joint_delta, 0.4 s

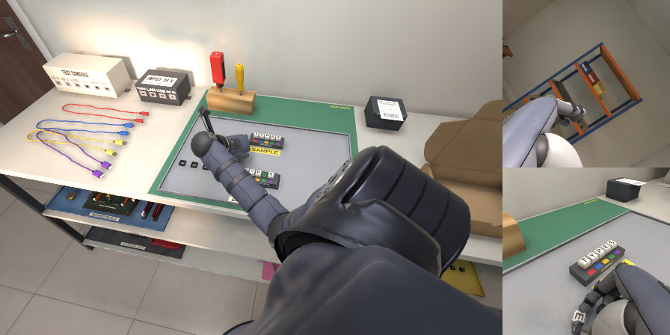R joints 15 11 8 89 -39 -94 121, 508 -497 874, 45 -33 -83, -59 -81 0, 4, tips 15 32 125, 16 58 126, 7 43 73, -10 40 65, -21 39 58. L joints 45 22 -9 129 -15 -83 116, 581 296 1396, 96 -24 13, -24 -97 -3, 96, tips 15 12 123, 21 -106 124, 4 -106 125, -13 -107 122, -28 -104 102. Torso joints 773. Base. Head -52 50. Camera 98 -61 1479, 39 -50 -77, -79 -61 0

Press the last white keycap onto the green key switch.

R438534529626562497406496t500505499i501495498m500500496r500501496l501501497 L501499499502499498500500 B500500500
